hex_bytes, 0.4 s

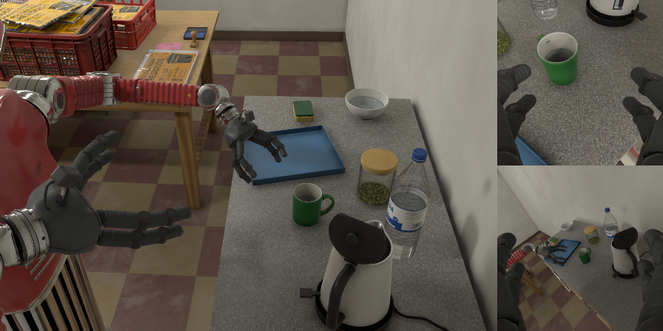R -150 433 508, 64 20 74, 67 32 -66, 126, tips 18 -74 147, 18 74 147, -18 74 147, -18 -74 147. L 26 860 1078, 59 57 -57, -70 1 -71, 102, tips 18 59 147, 18 -58 147, -18 -58 147, -18 58 147. Camera 1011, -1 62 78, 100 2 0

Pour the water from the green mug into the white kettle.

8018048038008008000008008008008008008008008008008008008006F76D7A679B38266BB312800800800800800800800800800800800800
